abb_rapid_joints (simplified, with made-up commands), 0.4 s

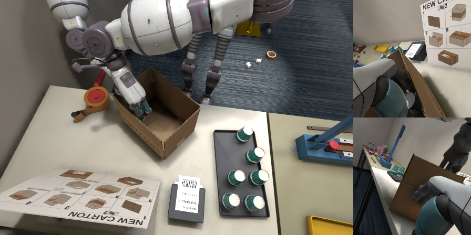R joints 94 65 -117 97 -5 31 77, 602 -251 77, 3 45 -89, 43 80 42, 110, tips 22 -7 153, 30 123 155, 6 124 154. L joints 104 -2 -108 70 72 -99 137, 747 -136 176, -2 -3 -100, -43 -90 4, 38, tips 22 -29 153, 30 -87 155, 6 -86 154. Torso joints 534. Base. Camera 1032 104 784, -44 -12 -89, -33 95 3
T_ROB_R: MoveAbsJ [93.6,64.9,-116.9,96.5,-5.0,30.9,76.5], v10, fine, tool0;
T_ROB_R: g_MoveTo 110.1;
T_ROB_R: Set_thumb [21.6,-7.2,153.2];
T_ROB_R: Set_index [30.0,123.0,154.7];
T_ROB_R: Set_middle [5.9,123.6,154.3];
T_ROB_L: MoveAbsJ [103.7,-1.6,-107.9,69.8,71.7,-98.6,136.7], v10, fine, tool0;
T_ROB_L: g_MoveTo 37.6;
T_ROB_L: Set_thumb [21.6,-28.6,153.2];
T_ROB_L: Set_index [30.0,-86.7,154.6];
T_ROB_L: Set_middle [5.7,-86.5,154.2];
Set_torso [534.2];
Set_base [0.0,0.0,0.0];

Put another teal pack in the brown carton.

T_ROB_R: MoveAbsJ [93.5,64.9,-116.9,96.5,-5.0,30.9,76.5], v10, fine, tool0;
T_ROB_R: g_MoveTo 110.5;
T_ROB_R: Set_thumb [21.6,-7.7,153.0];
T_ROB_R: Set_index [29.9,123.8,154.5];
T_ROB_R: Set_middle [5.7,124.0,154.7];
T_ROB_L: MoveAbsJ [92.4,-1.7,-101.3,65.7,58.5,-99.9,134.8], v200, fine, tool0;
T_ROB_L: g_MoveTo 22.9;
T_ROB_L: Set_thumb [21.8,-36.4,151.9];
T_ROB_L: Set_index [30.0,-82.2,153.5];
T_ROB_L: Set_middle [5.8,-84.0,153.2];
